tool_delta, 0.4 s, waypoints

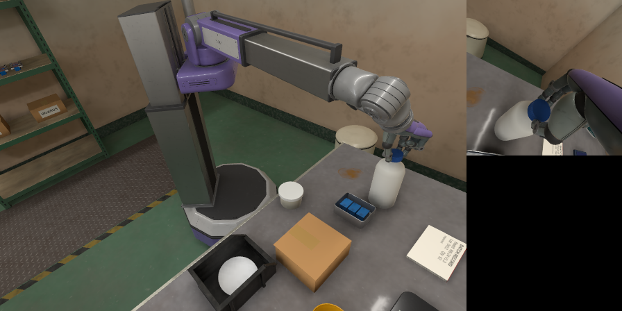R 354 470 530, 1 100 0, 90 -1 43, 30, tips 14 24 122, 23 70 123, 5 67 123, -8 29 64, -17 31 56. Camera 650, -9 62 78, 99 14 0

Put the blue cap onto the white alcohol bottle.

R501500509501500505485t502529489i498484496m500484493r500500499l500500501
